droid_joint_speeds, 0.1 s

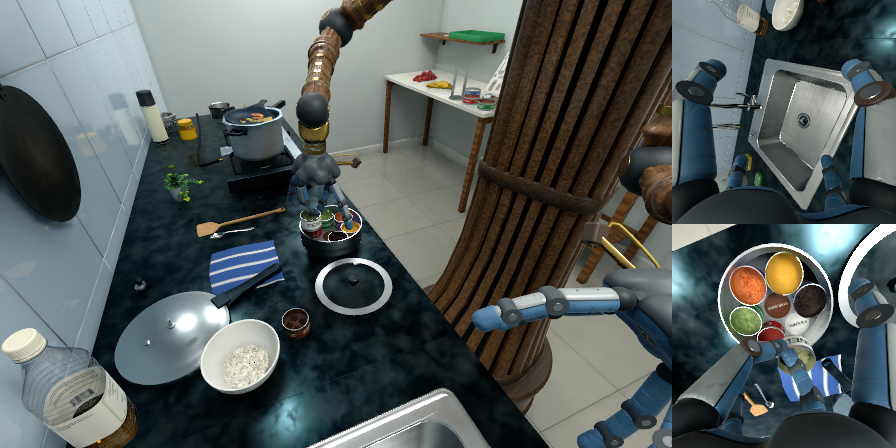R joints 73 61 -120 107 50 -73 37, 529 -328 113, 4 0 -100, 98 19 4, 0, tips 0 -7 177, 117 0 176, 0 7 178, -115 0 177. L joints 19 -1 6 113 41 -81 19, 661 315 259, 67 -40 -63, -66 -70 -26, 195, tips 0 110 179, 110 0 179, 0 -110 179, -110 0 179. Torso joints 639. Base. Camera 944 324 619, -48 -65 -59, -79 61 -4

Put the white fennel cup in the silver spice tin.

[0.03, -0.03, -0.05, 0.10, -0.13, 0.03, 0.05, 1.00, 0.000, 0.000, 0.000, 0.000, 0.000, 0.000, 0.000, 0.000, 0.000, 0.000, 0.000, 0.000, 0.00, 0.00, 0.00, 0.01, 0.00, 0.00, 0.00, 0.00, 0.000, 0.000, 0.000, 0.000, 0.000, 0.000, 0.000, 0.000, 0.000, 0.000, 0.000, 0.000, 0.000, 0.000, 0.000, 0.00]
